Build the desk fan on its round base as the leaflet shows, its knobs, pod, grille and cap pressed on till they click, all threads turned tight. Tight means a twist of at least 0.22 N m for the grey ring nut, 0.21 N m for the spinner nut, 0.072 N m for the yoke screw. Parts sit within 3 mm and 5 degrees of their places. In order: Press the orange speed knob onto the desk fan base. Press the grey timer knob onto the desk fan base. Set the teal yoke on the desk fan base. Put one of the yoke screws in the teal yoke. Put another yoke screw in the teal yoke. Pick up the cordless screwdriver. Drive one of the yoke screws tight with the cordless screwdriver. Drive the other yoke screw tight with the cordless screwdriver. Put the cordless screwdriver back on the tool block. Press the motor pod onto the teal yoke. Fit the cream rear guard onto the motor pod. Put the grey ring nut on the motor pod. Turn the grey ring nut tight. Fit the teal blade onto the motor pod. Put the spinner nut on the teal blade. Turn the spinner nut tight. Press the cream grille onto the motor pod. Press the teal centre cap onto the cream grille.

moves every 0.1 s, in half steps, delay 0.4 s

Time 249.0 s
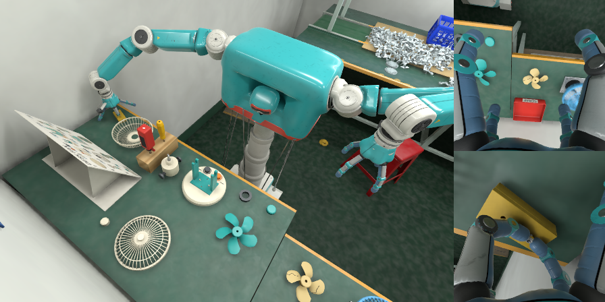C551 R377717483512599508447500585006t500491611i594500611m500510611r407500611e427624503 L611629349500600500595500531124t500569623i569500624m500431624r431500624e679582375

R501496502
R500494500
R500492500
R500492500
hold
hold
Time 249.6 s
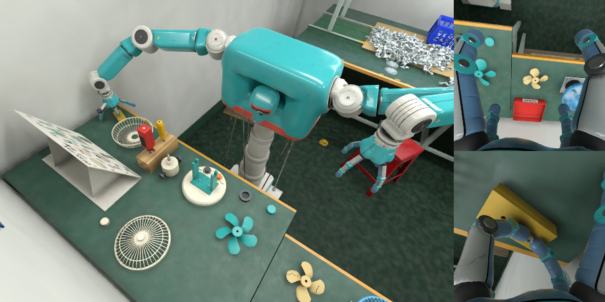C551 R377717484512599508447500585006t500491611i590500613m500511611r410500613e427624503 L611629349500600500595500531124t500569623i569500624m500431624r431500624e679582375

hold
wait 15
R500490500
R500482500500498500500
R503472501498496501500
R503462501498490501500
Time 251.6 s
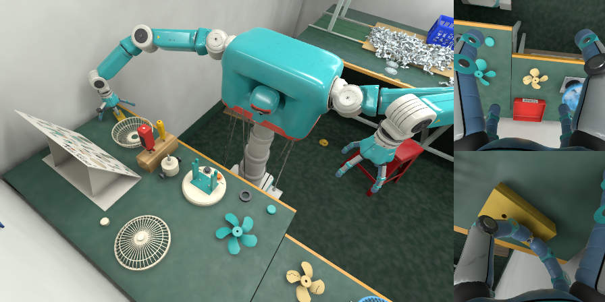C551 R377716483512599508447500585006t500491611i590500613m500511611r410500613e427623503 L611629349500600500595500531124t500569623i569500624m500431624r431500624e679582375

R506438500496474500500
R516414496493458499500
R531396491490446498500
R549394483488438497500
R568404476488436497500
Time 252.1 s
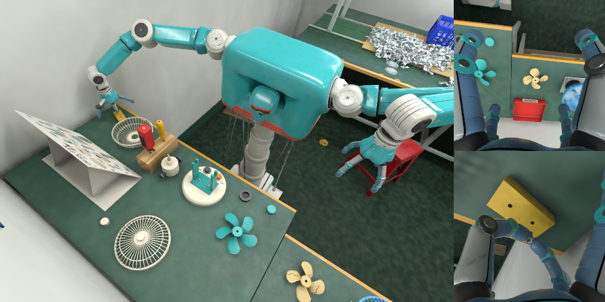C551 R377707483511599507438501579006t500491611i590500613m500511611r410500613e427616508 L611629349500600500595500531124t500569623i569500624m500431624r431500624e679582375

R584418469490438496500
R597436461489438494500
R602450455489436494500
R604462448490436496500
R606468442490438496500
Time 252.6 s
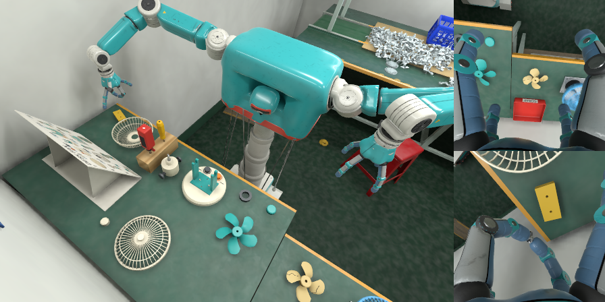C551 R392682478510599503406509533006t500491611i590500613m500511611r410500613e435599523 L611629349500600500595500531124t500569623i569500624m500431624r431500624e679582375

R604472437488438497500
R599472430486438497500
R591472422487438499500
R587472418488436503500e476500454
R583470413487436505500
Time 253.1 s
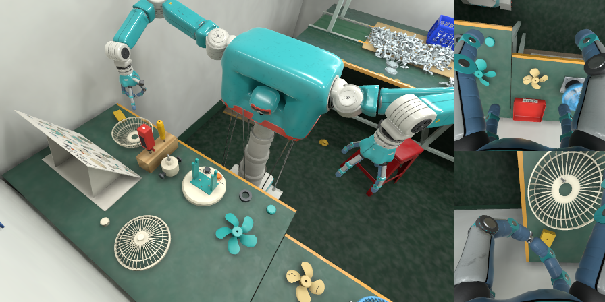C551 R421671463512599499404512474006t500491611i590500613m500511611r410500613e438594528 L611629349500600500595500531124t500569623i569500624m500431624r431500624e679582375

R579468408485438506500
R576472407487438510500
R576474407488438512500
R579476408488438514500
R583478409489438515500e491496382
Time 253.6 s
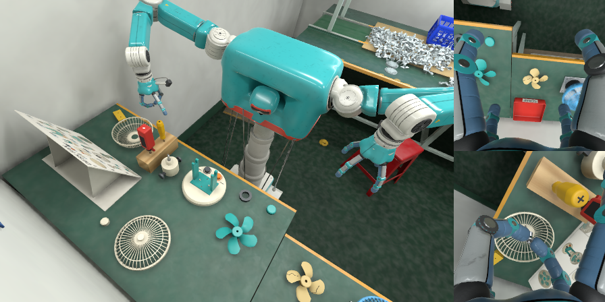C551 R444664440511599494436502423006t500491611i590500613m500511611r410500613e432595514 L612629349500600500595500531124t500569623i569500624m500431624r431500624e679582375

R586480411491438519500e501496374
R591484416491438521500e513498371
R595494421493438520500e528498366
R595502423494438522500
R597516426496438521500
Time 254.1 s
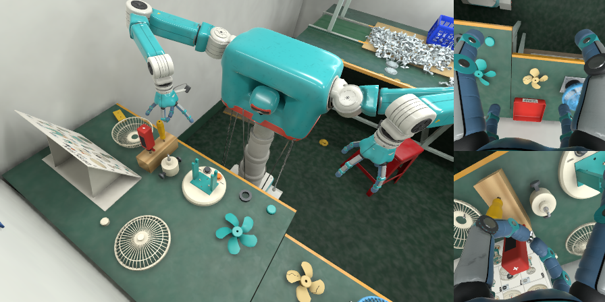C551 R466658415502599488491488401006t500491611i590500613m500511611r410500613e428596484 L611629349500600500595500531124t500569623i569500624m500431624r431500624e679582375

R594534434499438522500
R583560445499438522500
R566582457500440522500
R543596473501446519500e543548438
R521602489502454514500e528550462
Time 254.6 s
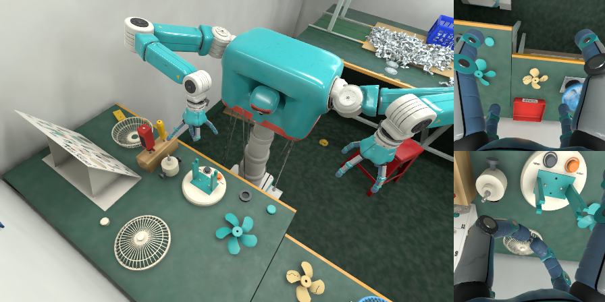C551 R491662394490598482550489414006t500491611i590500613m500511611r410500613e440597448 L611629349500600500595500531124t500569623i569500624m500431624r431500624e679582375

R508596499499474507500
R503586501499492503500
R500574500
R500562500
R501536502
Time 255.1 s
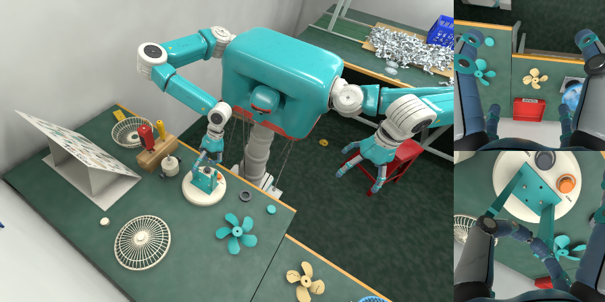C551 R501687388485596477583500444006t500491611i590500613m500511611r410500613e450611433 L611629349500600500595500531124t500569623i569500624m500431624r431500624e679582375

hold
hold
hold
R497518499
R497538497
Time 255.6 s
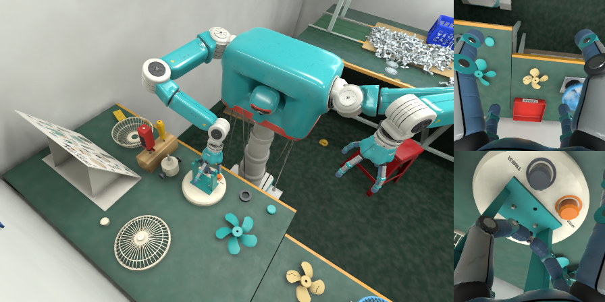C551 R501701387484596477583500444006t500491611i590500613m500511611r410500613e451620432 L611629349500600500595500531124t500569623i569500624m500431624r431500624e679582375

R497542499
R499532498
R500524500
R501518502
hold
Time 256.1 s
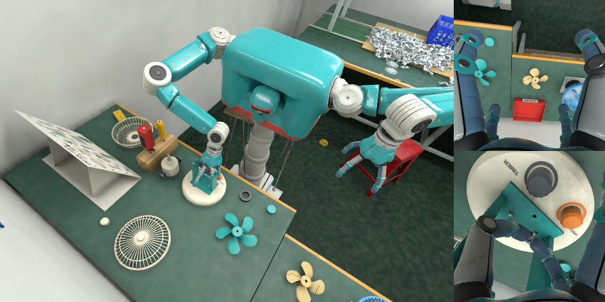C551 R501707387484596477583500444006t500491611i590500613m500511611r410500613e452624432 L611629349500600500595500531124t500569623i569500624m500431624r431500624e679582375

hold
hold
R502500499
R501504497499500498500
hold
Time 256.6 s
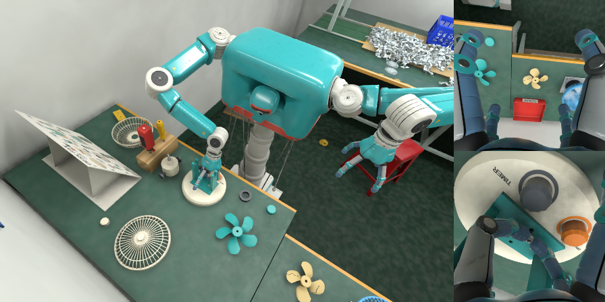C551 R501712387484596477583500444006t500491611i590500613m500511611r410500613e453628432 L611629349500600500595500531124t500569623i569500624m500431624r431500624e679582375

hold
hold
R498496501
hold
hold
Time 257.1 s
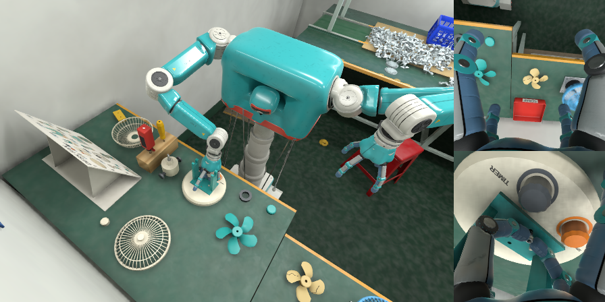C551 R501713386485596477583499444006t500491611i590500613m500511611r410500613e453628432 L611629349500600500595500531124t500569623i569500624m500431624r431500624e679582375

hold
R501498502
hold
hold
R501500502
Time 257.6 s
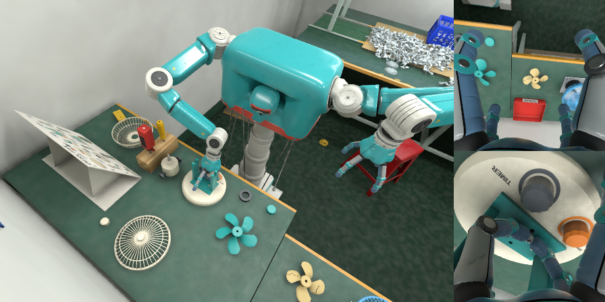C551 R500713386485596477583499444006t500491611i590500613m500511611r410500613e452628432 L611629349500600500595500531124t500569623i569500624m500431624r431500624e679582375

R501502502
R503502501
R501502502
hold
hold
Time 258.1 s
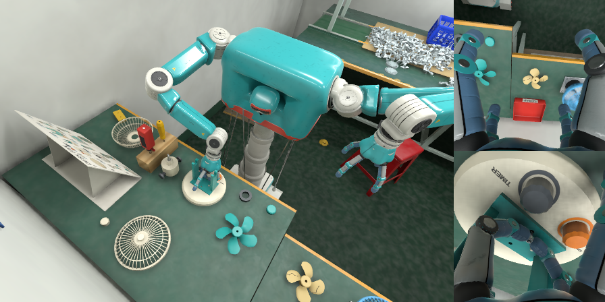C551 R500713387485596477583499444006t500491611i590500613m500511611r410500613e452629432 L611629349500600500595500531124t500569623i569500624m500431624r431500624e679582375

hold
R500496500
R502492499
R502490499
R500490500
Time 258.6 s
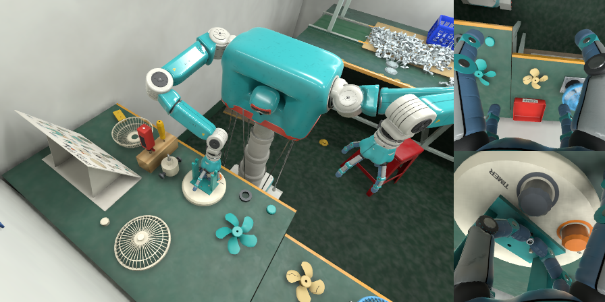C551 R500714387485596477583499444005t500492611i590500613m500510611r410500613e453629432 L611629349500600500595500531124t500569623i569500624m500431624r431500624e679582375

hold
hold
hold
R503500501
R503502503
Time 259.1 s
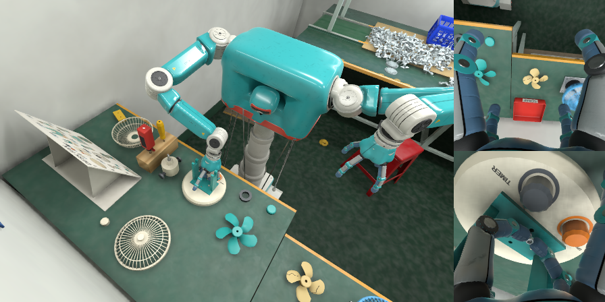C551 R500712386485596477583499444006t500491611i590500613m500511611r410500613e452628432 L611629349500600500595500531124t500569623i569500624m500431624r431500624e679582375

R503502503501500502500
R503502503
hold
hold
hold
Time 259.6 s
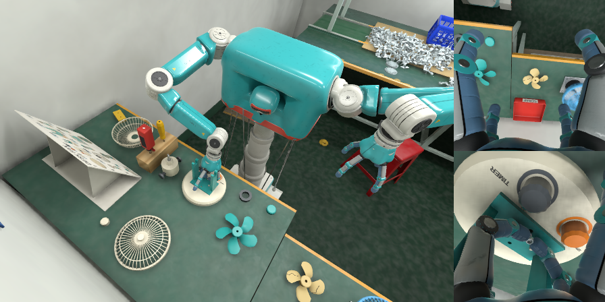C551 R501713387485596477583500444006t500491611i590500613m500511611r410500613e453629432 L611629349500600500595500531124t500569623i569500624m500431624r431500624e679582375

R498496501
hold
R500496500
R500496500
hold
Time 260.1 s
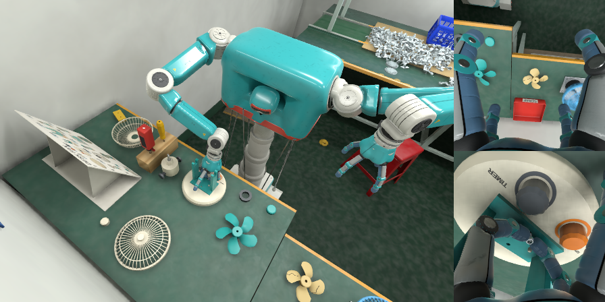C551 R501713387484596477583500444006t500491611i590500613m500511611r410500613e453629432 L611629349500600500595500531124t500569623i569500624m500431624r431500624e679582375

hold
R501498502
hold
hold
R503500501
hold
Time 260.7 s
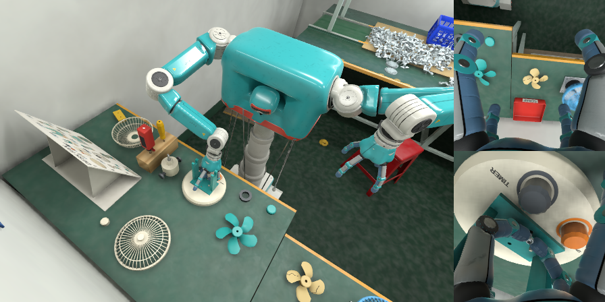C551 R501713387485596477583500444006t500491611i590500613m500511611r410500613e453629432 L611629349500600500595500531124t500569623i569500624m500431624r431500624e679582375

R501500502
hold
R501498502
hold
hold
R501500502
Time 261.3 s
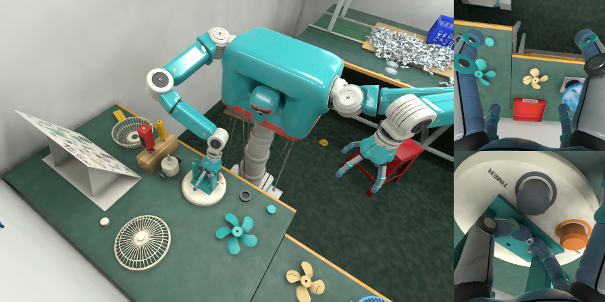C551 R501713387484596477583500444006t500491611i590500613m500511611r410500613e453629432 L611629349500600500595500531124t500569623i569500624m500431624r431500624e679582375

R501502502
hold
hold
hold
R499500498
R499502498
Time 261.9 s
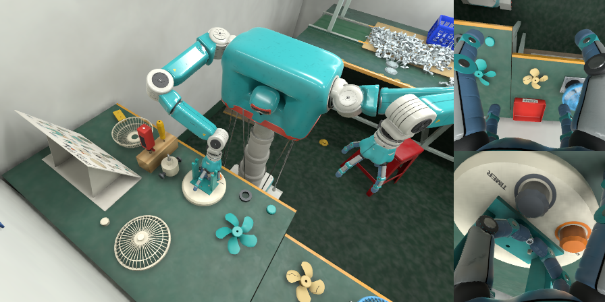C551 R501714387485596477583500444006t500491611i590500613m500511611r410500613e453629432 L611629349500600500595500531124t500569623i569500624m500431624r431500624e679582375

R499502498
R497502497
hold
hold
R502502499
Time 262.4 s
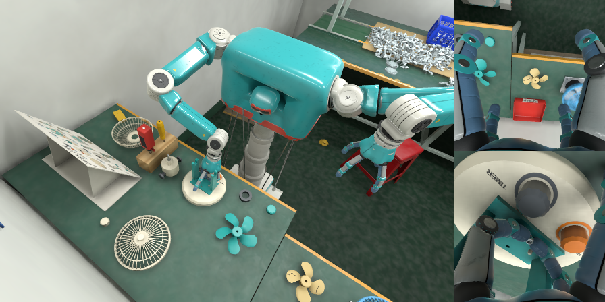C551 R501714387485596477583500444005t500492610i590500613m500510610r410500613e453630432 L611629349500600500595500531124t500569623i569500624m500431624r431500624e679582375

hold
Rm500499501
R500500500t500501500m500500501
Rt500499500m500501500
R500500500t500498500m500503500
Rt500496500m500504500
Rm500504500
R501496502t500497500
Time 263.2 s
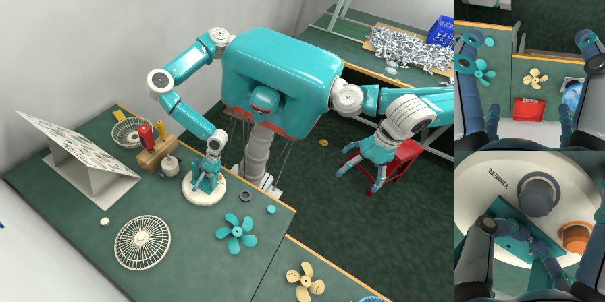C551 R500714386485596477583500444007t500490610i590500613m500511610r410500613e453630432 L611629349500600500595500531124t500569623i569500624m500431624r431500624e679582375

R504480505t500497501m500503501e498480496
R507458510t500494501i501500499m500505501r499500499e495468498
R511434515500502500500t500487501i503500498m500513501r497500498
R513414521498508496500t500482503i505500497m500520506r495500497
R512400523496526491500t500481509m500526513r496500497
R511394526496544484500t500478511i503500498m500522511r497500498
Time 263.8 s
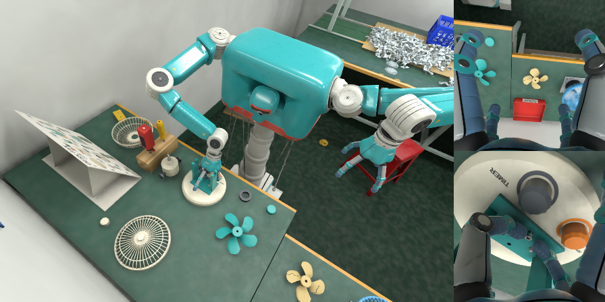C551 R501710387485596477583500444017t500485610i590500613m500515610r410500613e453626432 L611629349500600500595500531124t500569623i569500624m500431624r431500624e679582375

R506392526496554480500t500484509e475450524
R501394523494560476500t500491504i501500499r498500498e474450531
R491396521495562474500e468452542
R481400521497562473500 Le500500500
R465406519499562472500
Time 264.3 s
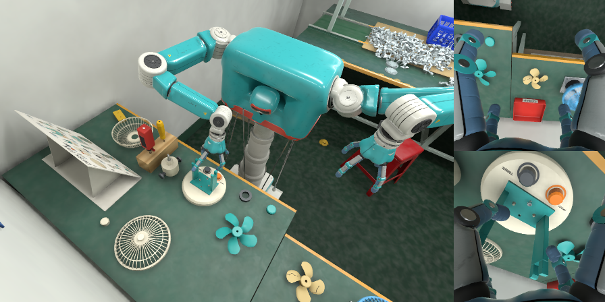C551 R504684393488597478563490423074t500457622i596500609m500544623r405500610e447613436 L611629349500600500595500531124t500569623i569500624m500431624r431500624e679582375

R450412515499564472500i502500498
R429438512504564472500
R413458509504562472500
R401478507504562474500
R397492509507562475500
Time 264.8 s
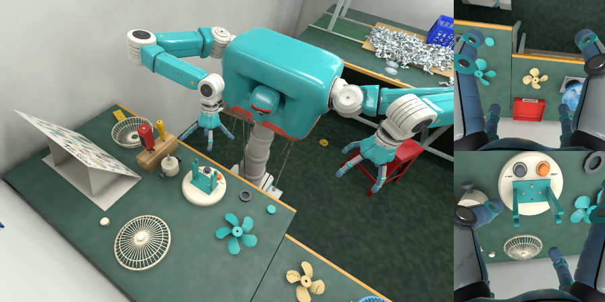C551 R497658398500598479505479402078t500454623i595500610m500546623r404500608e437601451 L611629349500600500595500531124t500569623i569500624m500431624r431500624e679582375

R400498514510562478500
R401498522511562480500
R404496536510564483500
R410492549511564485500
R419490560514564487500
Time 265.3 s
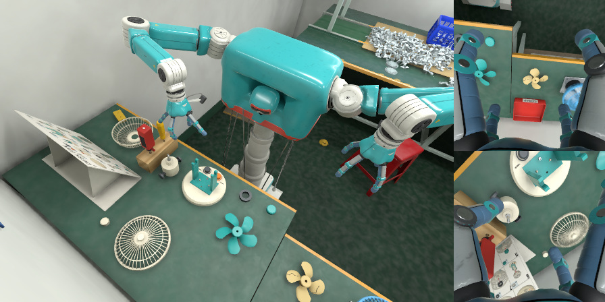C551 R471653401512597481445491417078t500454623i595500610m500546623r404500608e428602474 L611629349500600500595500531124t500569623i569500624m500431624r431500624e679582375

R424490567516564491500
R428496572515564494500e509480572
R431502573514566496500e512480571
R433510572514566498500
R432520570514564498500
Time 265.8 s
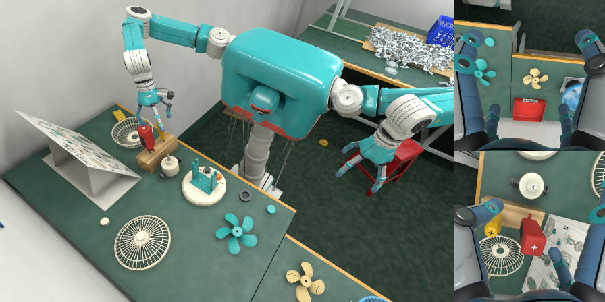C551 R447652414515598485407508464078t500454623i595500610m500546623r404500608e427600494 L611629349500600500595500531124t500569623i569500624m500431624r431500624e679582375

R432534566513564501500
R435546562512566503500
R443558555510566504500
R450570545510566504500
R456582536509566505500
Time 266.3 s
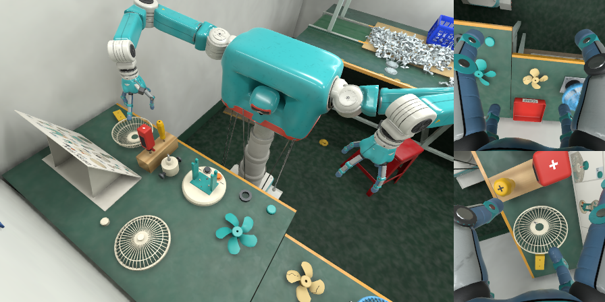C551 R428657433509599490404512526078t500454623i595500610m500546623r404500608e430597511 L611629349500600500595500531124t500569623i569500624m500431624r431500624e679582375

R466590527506564504500
R476596521506564504500
R485596515505564502500
R491588508504560500500e488528471
R495576504503550501500e490528476
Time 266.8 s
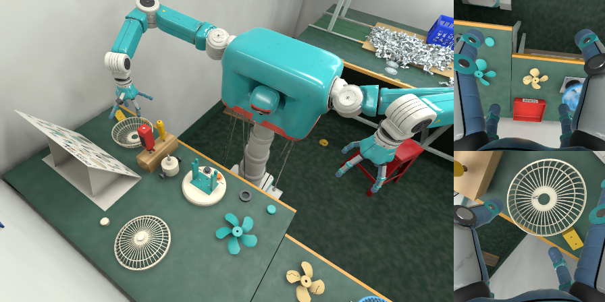C551 R414677445502600496437504578078t500454623i595500610m500546623r404500608e431602514 L611629349500600500595500531124t500569623i569500624m500431624r431500624e679582375

R500542500501530502500e494520485
R501514502
hold
hold
Rm500501500
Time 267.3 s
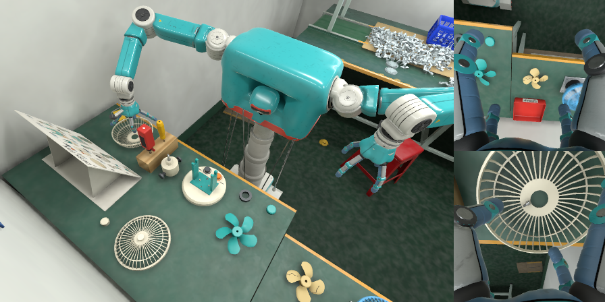C551 R412699447500600500480500598078t500454623i595500610m500546623r404500608e428610509 L611629349500600500595500531124t500569623i569500624m500431624r431500624e679582375

Rt500496501i499500501m500505501r503500503
Rt500487502i492500506m500513502r511500508
Rt500479501i483500511m500521501r518500512
Rt500480500i480500511m500522499r520500512
Rt500488499i485500508r515500508
Rt500493498
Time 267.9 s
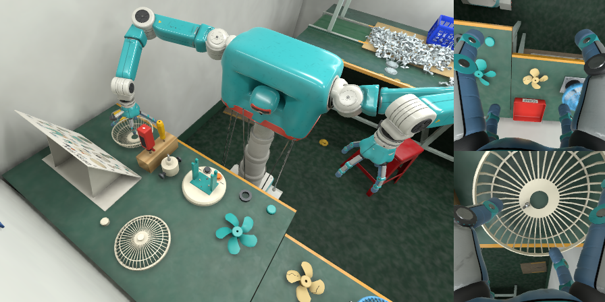C551 R412699447500600500481500598088t500449624i593500612m500551624r406500611e428610509 L611629349500600500595500531124t500569623i569500624m500431624r431500624e679582375

hold
hold
R503500501t500504500i495500500m500496500r505500500
R502504499501502497500t500513500i488500500m500488500r512500500
R502508499i489500500m500488500r512500500
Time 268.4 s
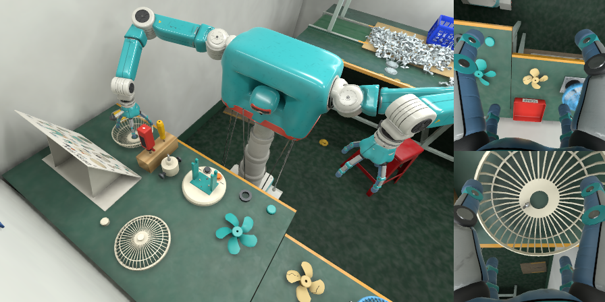C551 R412699447500600500481500598126t500429623i573500623m500572623r427500623e428610509 L611629349500600500595500531124t500569623i569500624m500431624r431500624e679582375

R502508499t500510500i489500500m500489500r511500500
R503506501t500506500i489500500m500489500r511500500
R503506501t500504500i489500500m500489500r511500500
R504506500t500504500i489500500m500489500r511500500
R503506501t500505500i489500500m500489500r511500500
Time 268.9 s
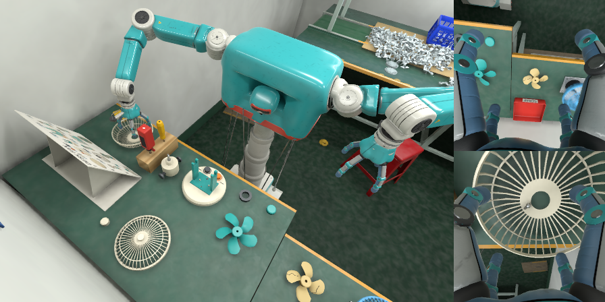C551 R412701447501600500481500598105t500441623i561500624m500560624r440500623e427611508 L611629349500600500595500531124t500569623i569500624m500431624r431500624e679582375

R502506499t500507500i489500500m500489500r511500500
R502506499t500508500i489500500m500489500r512500500
R502506499t500509500i488500500m500488500r512500500
R503506501t500509500i488500500m500487500r512500500
Rt500510500i487500500m500487500r513500500
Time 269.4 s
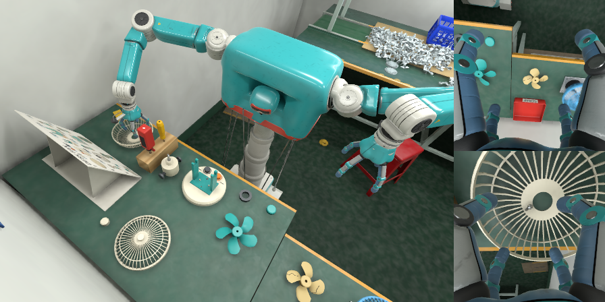C551 R413703447501600500481500598082t500449623i545500624m500544624r456500623e427612507 L611629349500600500595500531124t500569623i569500624m500431624r431500624e679582375

Rt500512500i487500500m500487500r513500500
R502498499t500512500i487500500m500487500r513500500
Rt500513499m500493499r506500499
Rt500513500i493500499m500493499r507500499
Rt500512500i495500499
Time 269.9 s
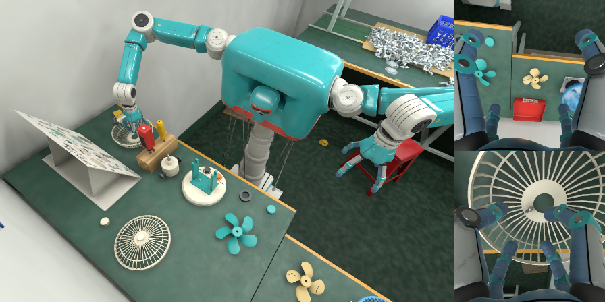C551 R413704447501600500481500598050t500463623i528500624m500527624r473500624e427612507 L611629349500600500595500531124t500569623i569500624m500431624r431500624e679582375

R501502502t500503499i492500497m500492498r508500498
R501506502t500512493i477500488m500478488r523500488
R500510500t500504498i496500498m500496498r504500498
R500514500t500513495i487500493m500487493r512500493
R501516502t500516492i482500486m500481486r518500487
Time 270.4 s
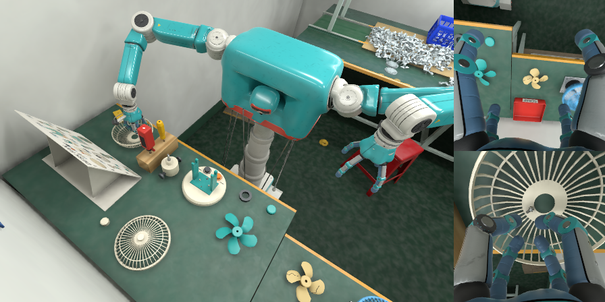C551 R413705446501600500481500598022t500481623i516500623m500516623r483500623e427613507 L611629349500600500595500531124t500569623i569500624m500431624r431500624e679582375

R501516502t500494503i506500503m500505503r494500503
R500516500t500492505i511500505m500509504r489500505
R500516500m500509504r490500505
R500516500
R501514502
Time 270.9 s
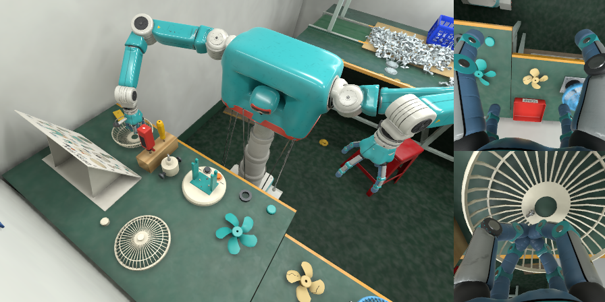C551 R413709446501600500481500598003t500491618i506500618m500507619r494500618e427615505 L611629349500600500595500531124t500569623i569500624m500431624r431500624e679582375

R501512502
R500512500
R500510500
R500506500
R501504502
